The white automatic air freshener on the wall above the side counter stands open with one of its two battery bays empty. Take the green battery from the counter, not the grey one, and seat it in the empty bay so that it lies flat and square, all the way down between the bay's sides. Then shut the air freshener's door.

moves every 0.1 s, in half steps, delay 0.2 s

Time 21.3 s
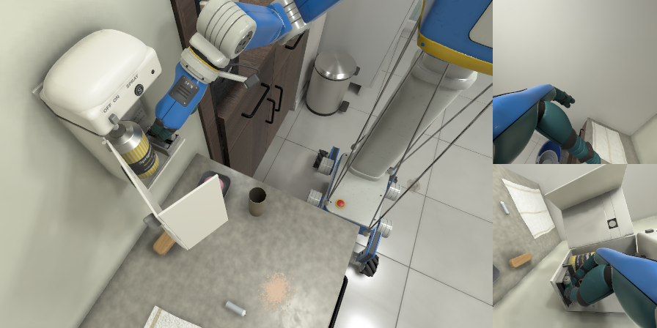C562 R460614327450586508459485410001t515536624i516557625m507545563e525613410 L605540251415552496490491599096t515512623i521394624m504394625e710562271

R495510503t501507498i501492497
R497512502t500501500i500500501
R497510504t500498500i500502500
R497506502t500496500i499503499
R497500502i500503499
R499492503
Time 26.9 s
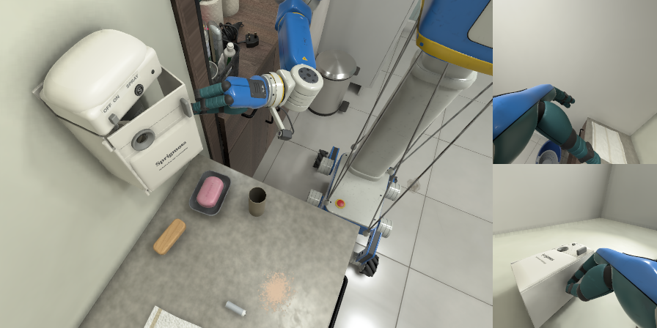C562 R473602331404526489480410461000t515542624i517554626m506543569e532609430 L604540251415552496490491599096t515512623i521394624m504394625e710562271

R463498512488502507500
R470498508490502506500
R473498506491502505500
R479498503i500498499
R481498499496500500500
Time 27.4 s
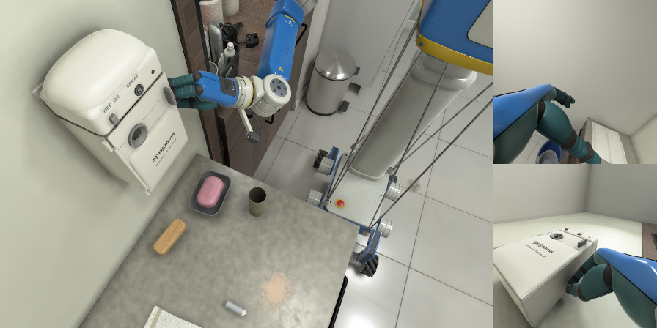C562 R460602336402516488488404475000t515542624i517553625m506543569e531609430 L604540251415552496490491599096t515512623i521394624m504394625e710562271

Rt500503499i500499500
R493500495i501500500
hold
hold
hold
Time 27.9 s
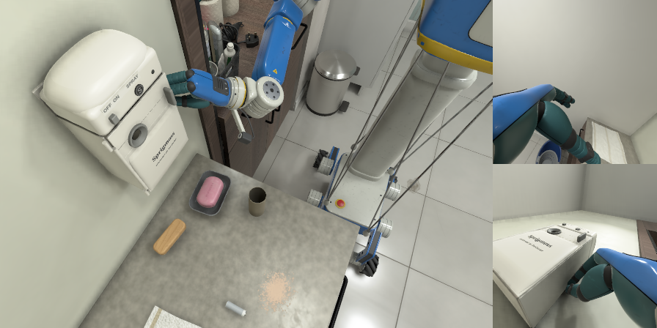C562 R457601337402514488489403479000t515541624i517552625m506543569e530609428 L605540252415552496490491599096t515512623i521394624m504394625e710562271

R505500502t501500499i500504501
R520496514t500486501i499516503m500500502
R546486534t500474501i498529502m500500505e518486545
R570474550t500469500i499525500m500500505
R577466555i499518498m500500502
R570464550t500489499m500500501
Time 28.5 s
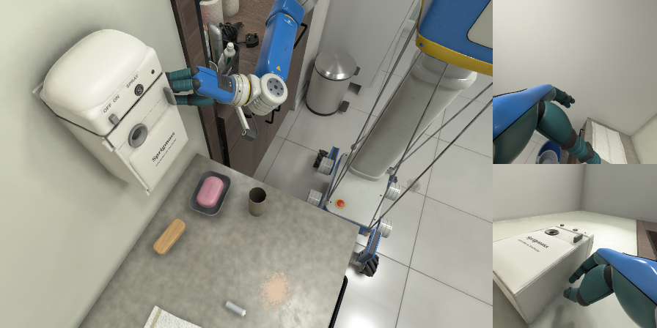C562 R461601339402514487489403478012t515529625i516568628m506543571e532608433 L603541251415553496490490599096t515512623i521394624m504394625e710562271

R551472533t500497500
R531482519i500501500
R513492507i500499500
hold
Rt500501500
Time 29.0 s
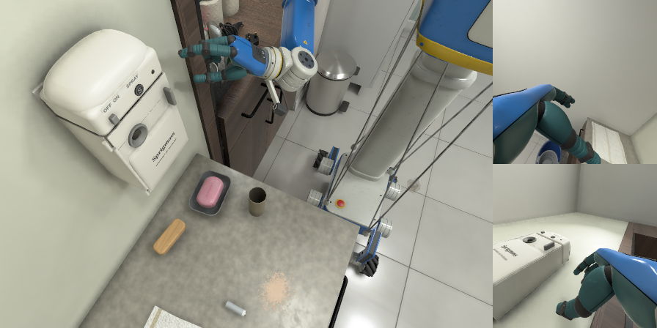C562 R476594350402514487489403478042t515508624i515586626m506543574e540604444 L604540252415552496490491599096t515512623i521394624m504394625e710562271

Ri500499500
hold
hold
hold
R501498502
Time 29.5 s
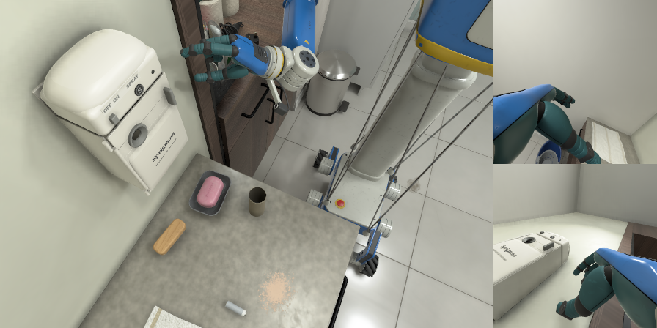C562 R476594350402514487489403478040t515509624i515585626m506543574e540604444 L604540251415552496490491599096t515512623i521394624m504394625e710562271

hold
hold
hold
hold
hold
